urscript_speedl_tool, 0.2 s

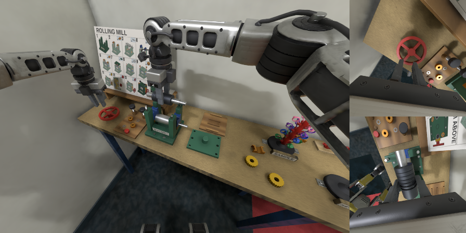R -42 263 375, 0 100 0, 40 0 92, 41. L -363 351 448, 0 100 0, 100 0 1, 24. Base. Camera 1292, 0 70 72, 100 0 0

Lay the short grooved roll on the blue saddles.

speedl(in_tool([0.000, -0.004, 0.096, 0.00, 0.00, 0.00]), a=5) # right
rq_move(186) # right
speedl(in_tool([0.000, 0.000, 0.000, 0.00, 0.00, 0.00]), a=5) # left
rq_move(200) # left
set_base([0.000, 0.000, 0.00])
